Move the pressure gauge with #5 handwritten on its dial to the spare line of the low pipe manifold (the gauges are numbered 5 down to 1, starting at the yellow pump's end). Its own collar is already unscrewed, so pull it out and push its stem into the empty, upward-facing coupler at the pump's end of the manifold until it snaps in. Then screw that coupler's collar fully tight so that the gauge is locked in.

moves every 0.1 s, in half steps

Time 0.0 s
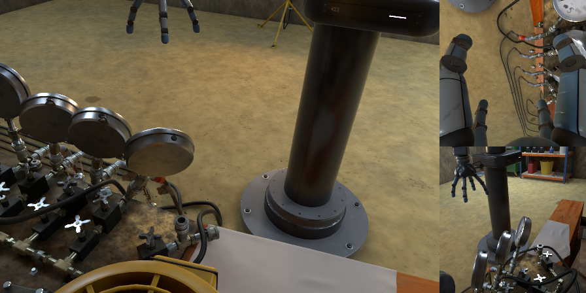C537 R464570473499600497401498483150t500414647i586500647m500586647r414500647e526439486

hold
R503502494502494503500t500506500i494500500m500494500r506500500
R506508483504482507500t500512500i489500500m500489500r511500500
R510514465506466515500i489500500m500489500r511500500
R514520448507448521500t500509499i490500499m500490499r510500499
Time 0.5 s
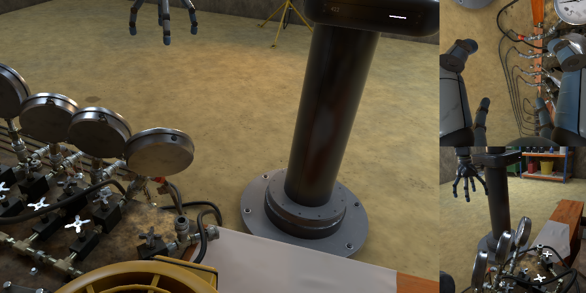C537 R465571471496600499403496476135t500424647i576500647m500576647r424500647e526439484

R517526433509434525500t500506500i489500500m500489500r511500500
R522530421511422528500t500506500i489500500m500489500r511500500
R523532415511416528500t500505500i488500500m500488500r512500500
R526534412513414527500t500506500i489500500m500489500r511500500
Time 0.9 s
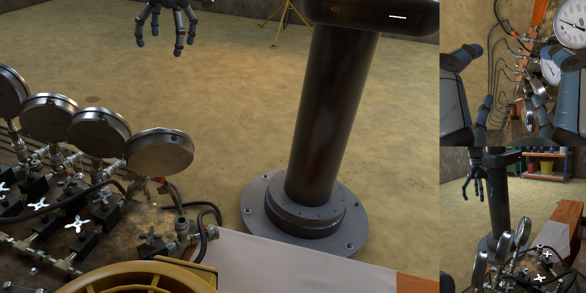C537 R467575461483599500419486442116t500432647i563500647m500563647r436500647e526437476

R523532415516418523500t500507500i491500500m500491500r509500500
R522530421516424521500t500508500i495500500m500495500r505500500
R520528429517432518500t500509500i497500500m500497500r503500500
R520526434518436515500t500499500i497500500m500497500r503500500
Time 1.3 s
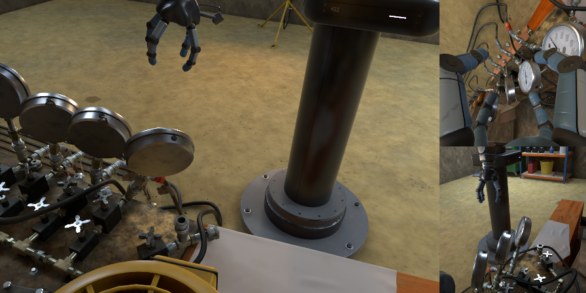C537 R470580449472596498452484414099t500441647i555500647m500555647r445500647e527437459

R518524435518438515500t500508500i482500498m500482498r518500498
R518524435520436514500t500501500i499500500m500499500r501500500e538530352
R519526427525432516500t500504500e548540346
R519530420529426515500t500501500e563552343
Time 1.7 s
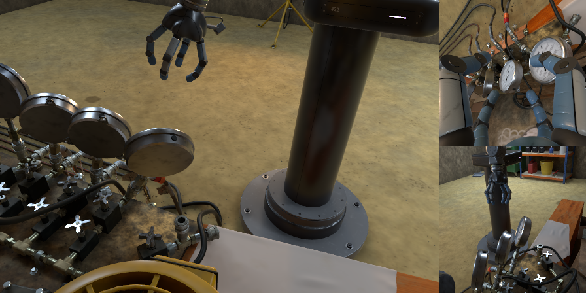C537 R473584439465594497484491402089t500445647i550500647m500550647r450500647e531441438

R521532415535420517500e575562340
R521534412538418515500e586568348
R522534409542418513500
R521534408543420510500
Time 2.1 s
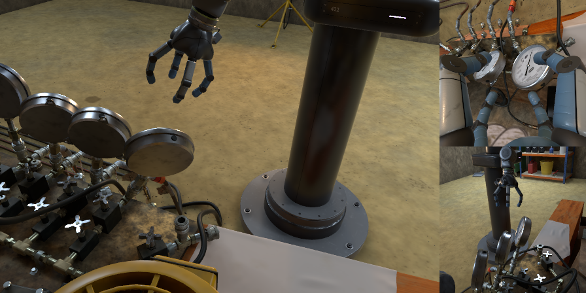C537 R476589426459591499525510404092t500446647i553500647m500553647r447500647e542450415

R521534408546420508500
R522534409547422506500
R522532414548424503500
R521530419546430499500
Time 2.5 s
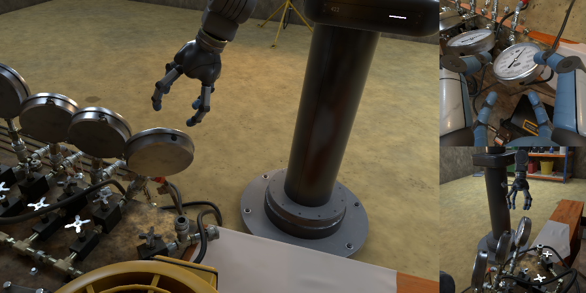C537 R479594413456590503560532427092t500446647i553500647m500553647r447500647e554459402

R517526433538442499500
R513520449529456498500
R507512468518474499500
R505506484509486500500
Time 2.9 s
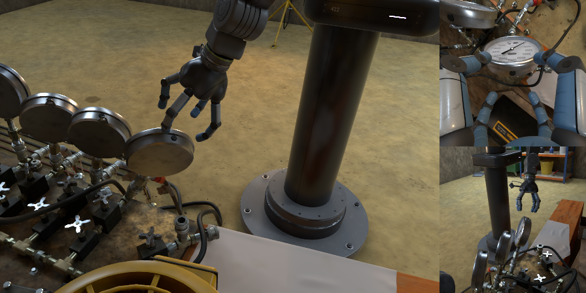C537 R481597404455589507576542451092t500446647i553500647m500553647r447500647e555462401

R501502493
hold
hold
hold
R497506499505502502500
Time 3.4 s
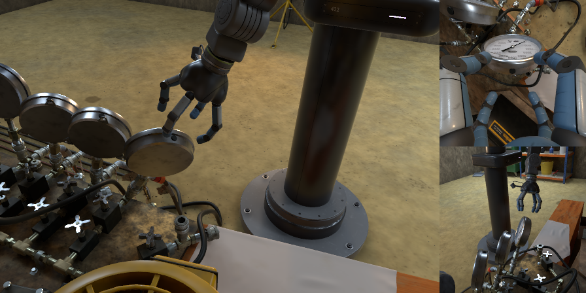C537 R482598403455589507578543455092t500446647i553500647m500553647r447500647e555462401

R492516498511506503500
R485532497520510507500
R477548499526512509500
R470564503523510508500
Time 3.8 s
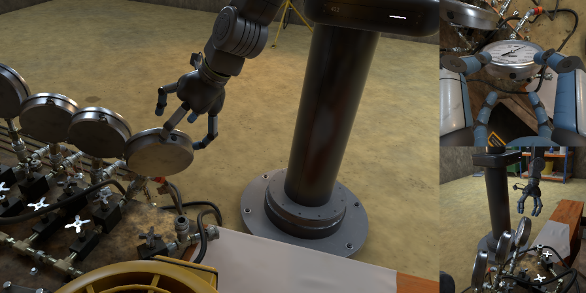C537 R480601403453587516575549456092t500446647i553500647m500553647r447500647e552466400

R461576513517508506500
R457582517
R455582521
R459574521
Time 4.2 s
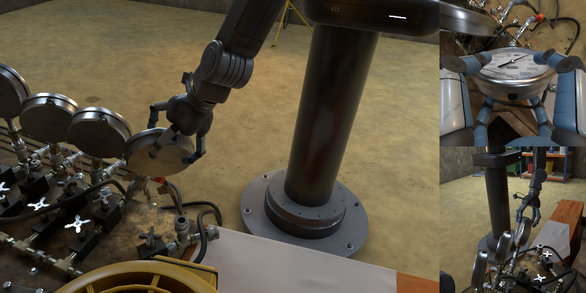C537 R474613405452584524573554457092t500446647i553500647m500553647r447500647e545479399

R466562517
R476540511
R487522505
hold
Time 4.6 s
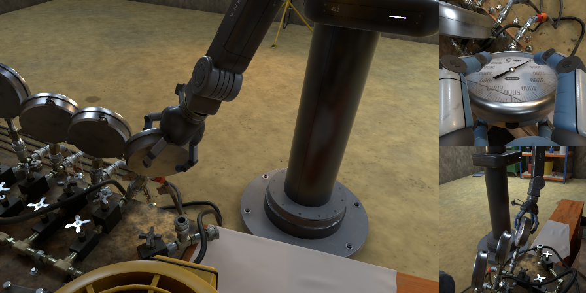C537 R469621407452584524573554457092t500446647i553500647m500553647r447500647e542487400

Rt500503500i497500500m500497500r503500500
Rt500505500i495500500m500495500r505500500
Rt500505500
Rt500505500i495500500m500495500r505500500
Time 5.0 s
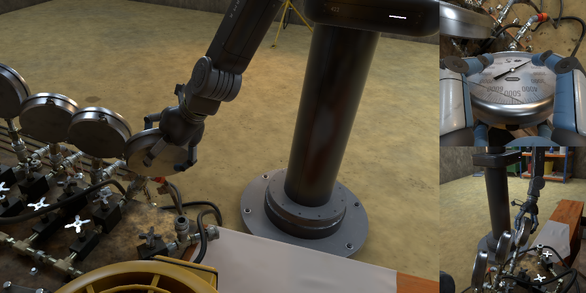C537 R469621407452584524573554457084t500450647i550500647m500550647r450500647e542487400

Rt500505500i495500500m500495500r505500500
Rt500505500i495500500m500495500r505500500
Rt500505500i495500500m500495500r505500500
Rt500505500i495500500m500495500r505500500
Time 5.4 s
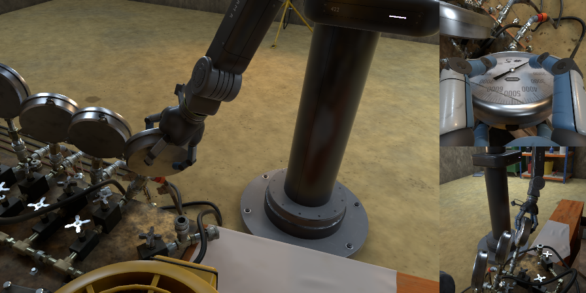C537 R469621408452584524573554457072t500456647i544500647m500544647r456500647e542487399

Rt500506500i495500500m500495500r505500500
Rt500506500i495500500m500495500r505500500
Rt500506500i494500500m500494500r506500500
Rt500501500i494500500m500494500r506500500
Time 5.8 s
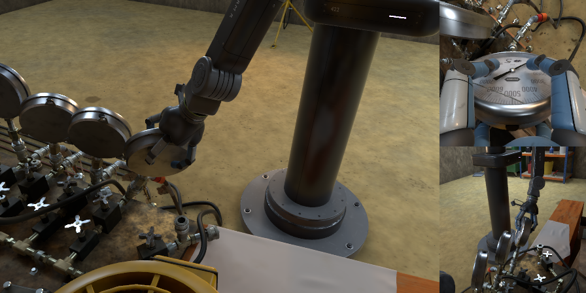C537 R469621408452584524573554457063t500461647i540500647m500540647r460500647e542487400

R500500500t500506498i492500498m500492498r508500498
Rt500518493i476500491m501476491r524499491
Rt500529488i462501482m501462482r538499482
Rt500531486i460502479m502459479r541498479
Ri466506482m506463480r537494480
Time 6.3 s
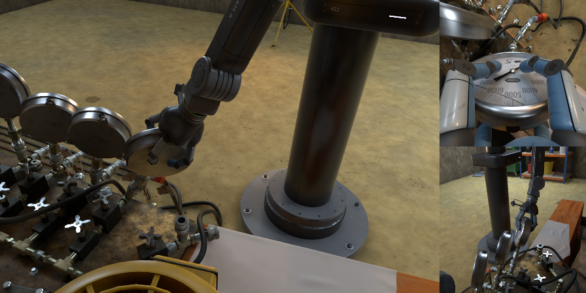C537 R469621408452584524572554457052t500465646i531495644m495533645r467505645e542487400

Ri470510485m510465482r535490482
Ri471511485m511466482r534487482
Ri471512485r534486482
Ri470513485m512466482r534484482
hold
Rt500529486i470515484m513466482r534482481
R503498498501498497500
R503498498505490497500i470516484m514466482r534480481
R503498498509484495500i470517484m515466482r534479481
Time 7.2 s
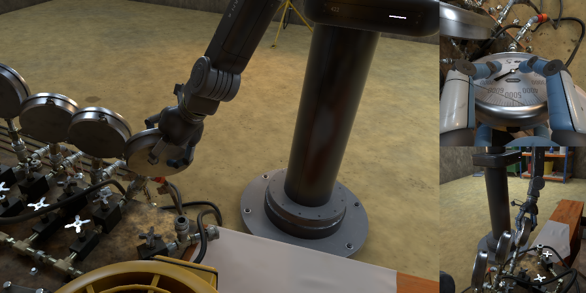C537 R469621408452584524573554457051t500465646i529494644m494532645r468506645e541487400

R505496497512476493500t500528487i470518483r534478481
R505494497516472491500m518466481r534478480
R506492494517468490500
R508488491517468490500m523466481r536479479
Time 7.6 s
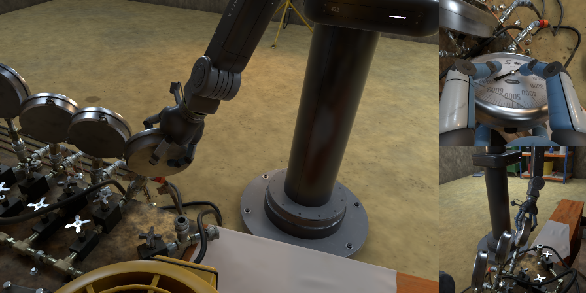C537 R469621409452584525579554470051t500465646i526499644m486532644r464503645e540486400

R509484488t499528486m527466481
R512480484t499528486m531466481
R512478481t500528487i473499483m517465482r541499480
R514476480
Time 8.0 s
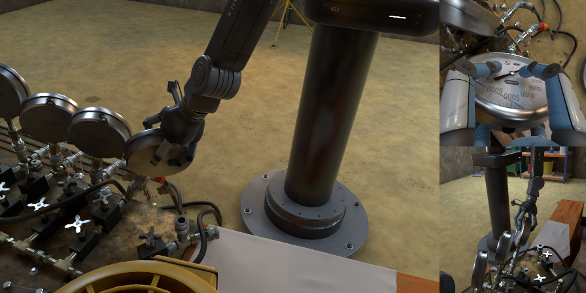C537 R469620409452584525581553476051t500465646i524501643m482532644r462501646e540486401

R516472479503490498500
R518470478i476502486
R519468477
R507474489t500521489i472509483m510466481r536486481
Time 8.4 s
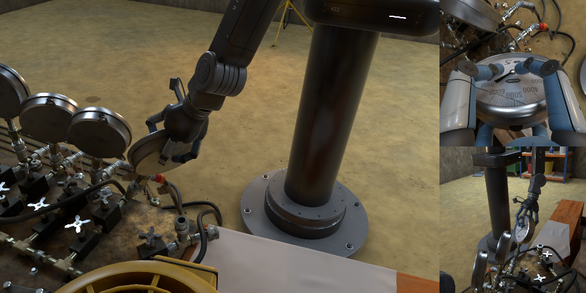C537 R471617407452584525582553480044t500470644i524491642m490530644r469512645e541483401

R505480493i471512483m507466481r534483482
R507476492i471514483m506466481r533482482
Ri471514482r533481482
R503482498
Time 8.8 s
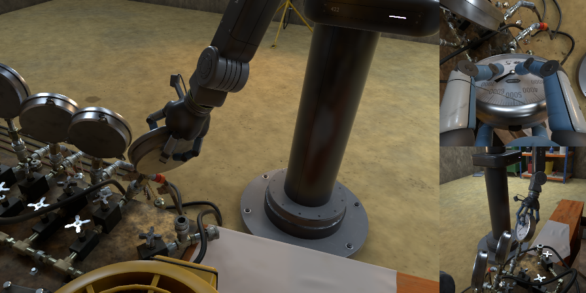C537 R472615406452585524583552480044t500470644i523492642m487530644r468511645e542480401

Rt500521490i471515482m507467482r534480481
Ri472516482r535479481
hold
Rr536479480
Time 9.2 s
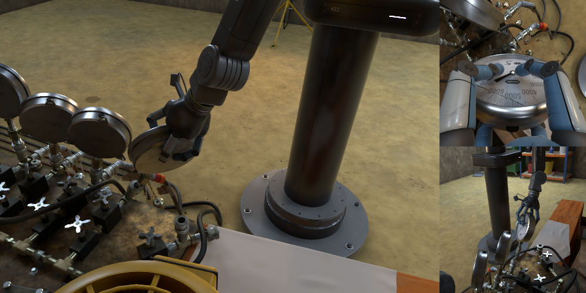C537 R472615406452585524583552481044t500470644i523494642m485530643r466509645e542480401

Rt501521490i473516483r537479480
Rt501521490r538478479
hold
Ri473517482r538478478
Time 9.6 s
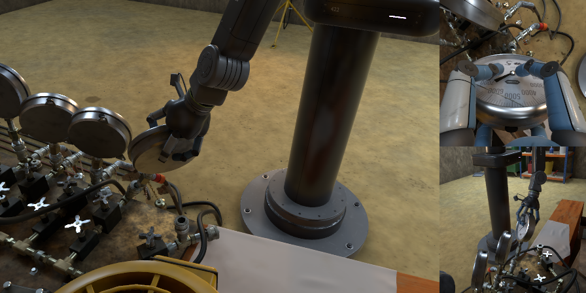C537 R472615406452585524583552481043t500470644i522495642m483530643r465508645e542480401

R505486497498502504500
R512474493496508505500r538477478
R523456487490518506500
R531440482485528506500t501521490i474518483m513468484r539476478
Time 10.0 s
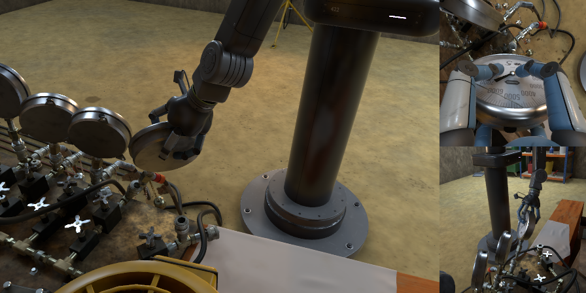C537 R474612405452584524581553475043t500470644i522495641m482529643r464508645e544478400

R536434478481536504500
R535438476479542500500
R530444476479546496500
R524452477479548491500t501521490i474518482m514468484r540475477
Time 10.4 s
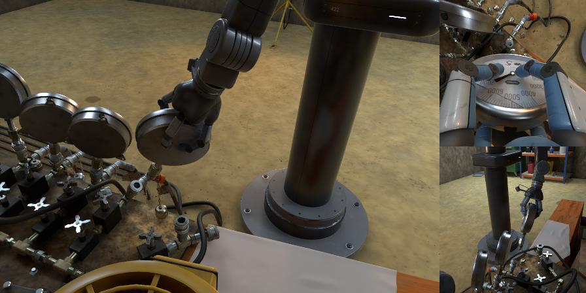C537 R479603402458587525573549453043t500470644i522496642m482529643r464508645e544468403

R523456476478546489500
R520458475478546489500
R521460477478546489500
R519460477478546489500t501521490i474520481r540473476
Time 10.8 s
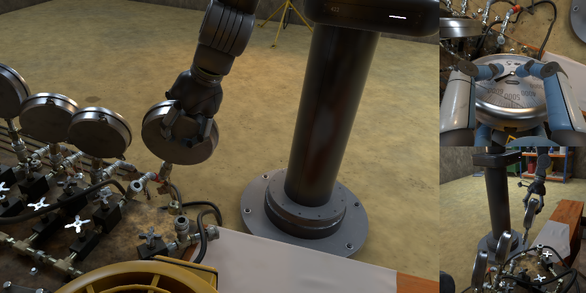C537 R483598398469592524562539431043t500470645i522496642m482529643r464508645e539461410

R519460477477546488500
R519460477479546487500
R520460475477546488500
R520460475479546487500
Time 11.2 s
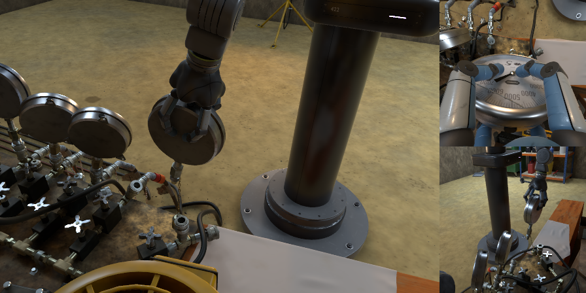C537 R486593395480596519545526415043t500470644i522496642m482529643r464508645e535457416

R520460475478546489500
R519462477480548489500t501521490i474521480m515468484
R516462475478548489500
R511468475477546488500
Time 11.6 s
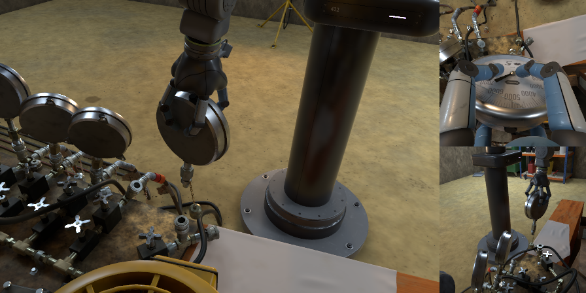C537 R489589392489599513526516405043t500470644i522496642m482530643r464508645e532453422

R495476471477544488500
R478492464480542489500
R461512464483536491500
R455532470487528494500
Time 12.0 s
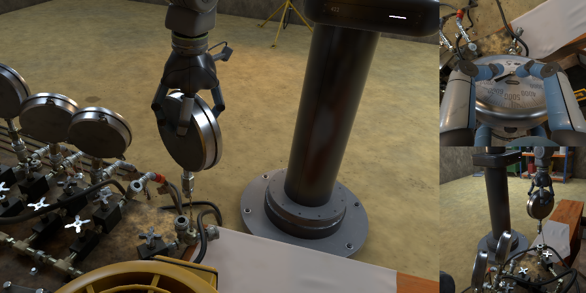C537 R486589386498600503503503400043t500470645i522496641m482529643r464507645e528454426

R459546484491518496500t501521490i474522480m516468484
R470550496
R481542504
hold
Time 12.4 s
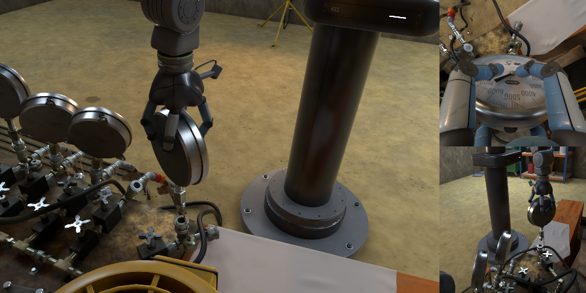C537 R482596385500600500497500400043t500470645i522496642m482529643r464507645e523462426

hold
hold
hold
hold
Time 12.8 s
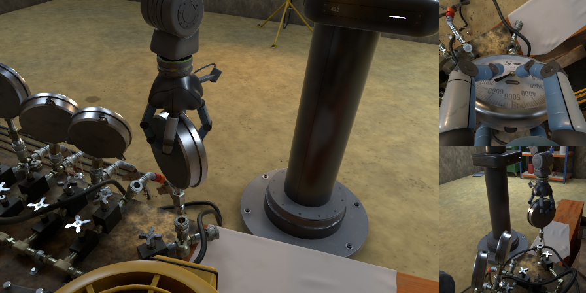C537 R482598385499600500497500400043t500470645i522496642m482529643r464507645e522464426

hold
Rt501520490i473522480m517469485
hold
hold
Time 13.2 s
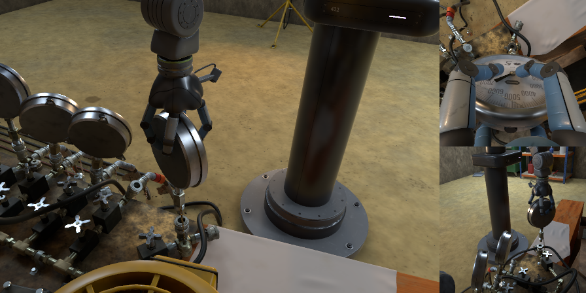C537 R482598385499600500497500400043t500470644i522496642m482530643r464507645e522464426

hold
hold
hold
hold
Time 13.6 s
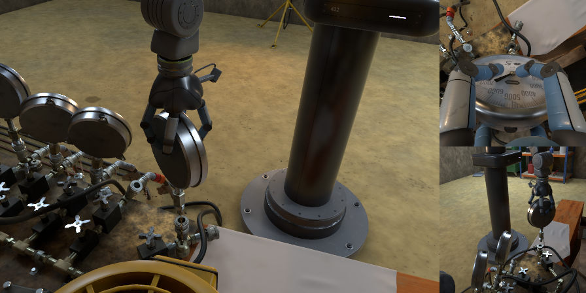C537 R482598385499600500497500400043t500470644i522496642m482530643r464507645e522464426

Rt501520491r540474476
hold
R500494500
R501498502
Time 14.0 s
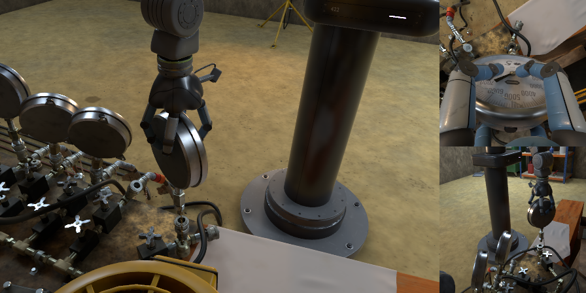C537 R482598385499600500497500400043t500470645i522496642m482529643r464507645e522464426

R502502503
R500504504499500498500
R501506506
R500506504
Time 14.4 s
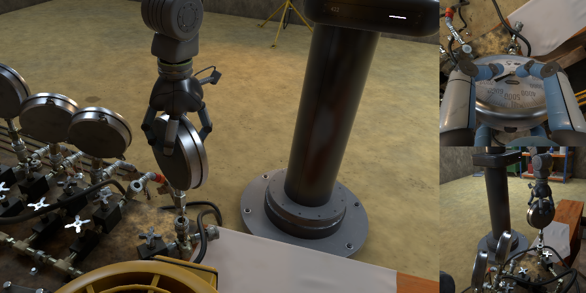C537 R482600386500600500497500400043t500470645i522496642m482529643r464507645e521465426

R502506503498500501500
R502506503
R502504503
R500506504
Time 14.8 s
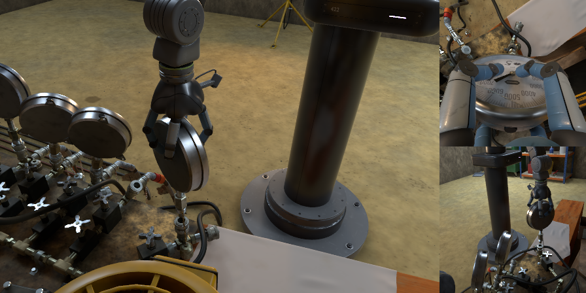C537 R482602386500600499497499400043t500470645i522496642m482529643r464507645e521466426

R499506503
R501508502
R500508500
R500508500
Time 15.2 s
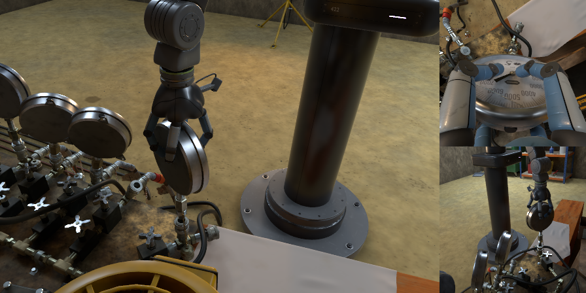C537 R482604386500600499497499400043t500470645i522496642m482529643r464507645e520467425

R499508498
R500508500
R500508500t501521491i473521480m518469486r539474477
R500508500t501520491
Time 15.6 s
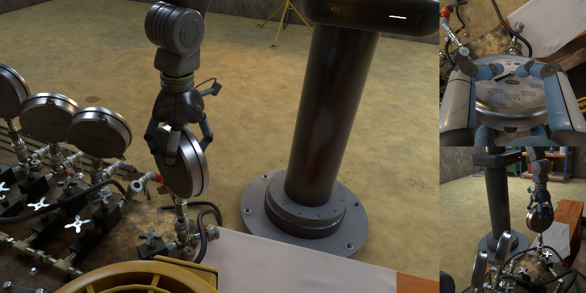C537 R482606386500600499497499400043t500470645i522496642m482530643r464507645e520469425

R500508500t501520491
R499508498t501520491i472521479
R500510500t501521490
R500510500t501521490
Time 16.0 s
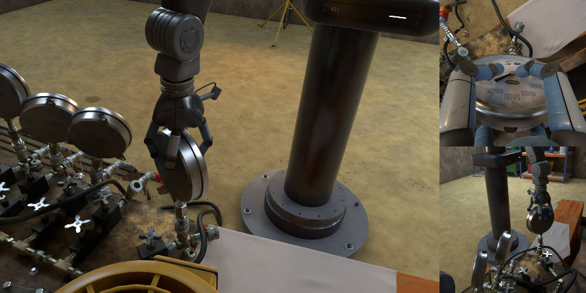C537 R482609386500600499497499400043t500470645i522496642m482530643r464507645e519471424

R500510500t501520490
R500510500t501520490
R500506500t501520490
R500504500t501520490
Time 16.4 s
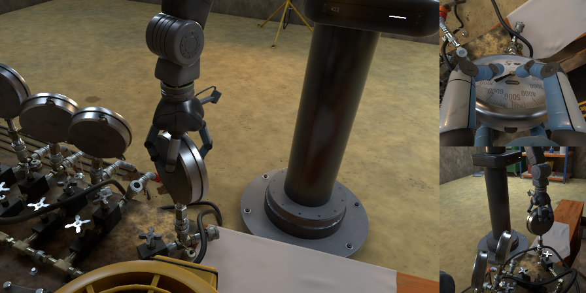C537 R482610386500600499497499400043t500470645i522496641m482530643r464507645e519472424

R501492502t501520491i473521480
R501492502
Rt501520491i472521479
hold
hold
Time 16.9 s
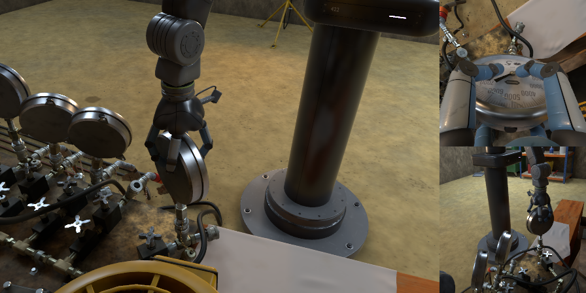C537 R482610386500600499497499400043t500470645i522496642m482530643r464507645e519472424

hold
R499500498
R500504500
R500508500t501520491i473521480
R501512502
R501516502
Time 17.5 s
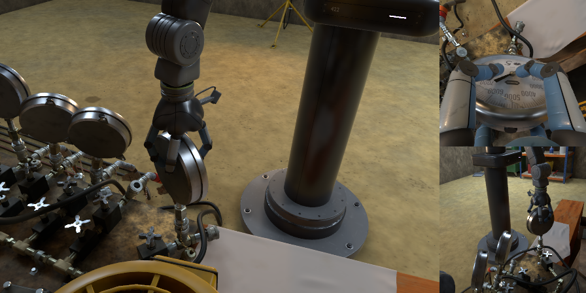C537 R482610386500600499497499400043t500470645i522496641m482530643r464507645e519473424

R502518503t501520491i474521481m519469486
hold
R501518502t500523488i477504487m518468483r539493480
R501512502
R501502502
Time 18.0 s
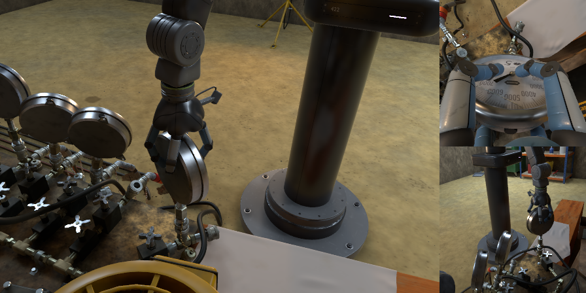C537 R482610386499600499496499400043t500470644i522495641m482529643r465508645e519473424

R501494502
R501486502
R501486502
R501486502
hold
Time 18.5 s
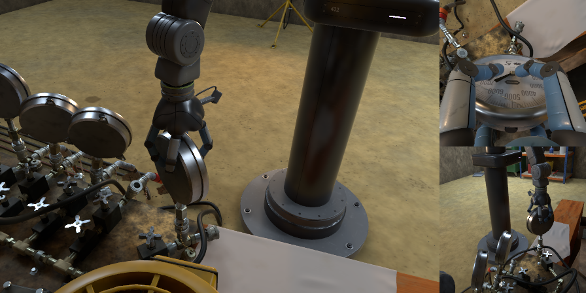C537 R482610386500600499495499400043t500470644i521495641m482529643r465509645e519472424

hold
R501498502t500517492i482503491m511473487r531494487
R501500502500496500500t500506498i494501497m504491497r511498497
R501502502t500499500i501500500m500501500r499500500
Rt500499500
Rt500498500i502500500m501501500r499499500
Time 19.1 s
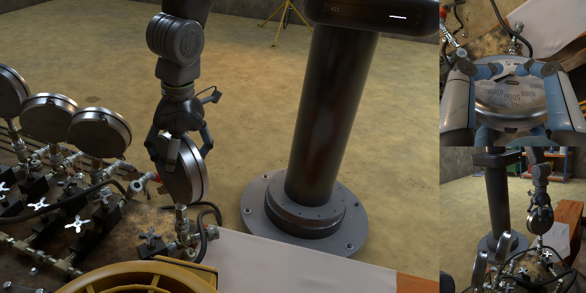C537 R482610386500600499496499400047t500468645i523494641m481532643r462510645e519472424

Rt500498500i503500500m502502500r499499500
Rt500494500i509501502m503507501r495498500
Rt500485501i519503504m512515503r487496501
R500500500t500476501i525504504m513523502r481492500
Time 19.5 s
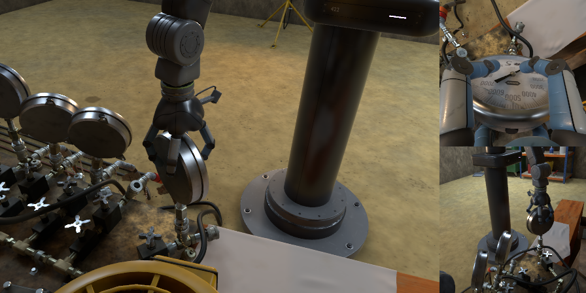C537 R482610386500600499497499400060t500462645i530495643m484538644r458508646e519472424

Rt500483501i522504503m514518502r486493501
Rt500492501i515503502m511513501r494495501
Ri508502501m506503501
R500500500r501499500
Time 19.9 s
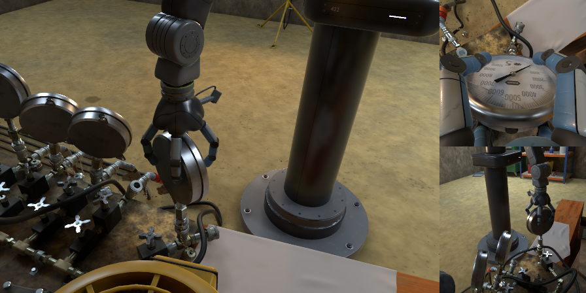C537 R482610386500600499497499400094t500446647i553500647m499556647r445501647e519472424

R500498500500502500500
R496482498500508500500m501498500
R493460495502514499500
R489424493502516499500
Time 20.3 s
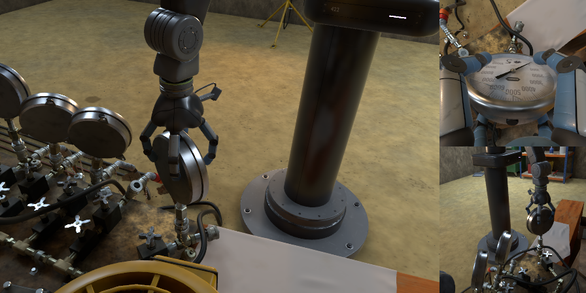C537 R482607386500600499493499400092t500446647i553500647m500554647r446500647e519471424

R493394495500514500500
R512380509498508501500
R537386529493500504500
R571422556489492504500
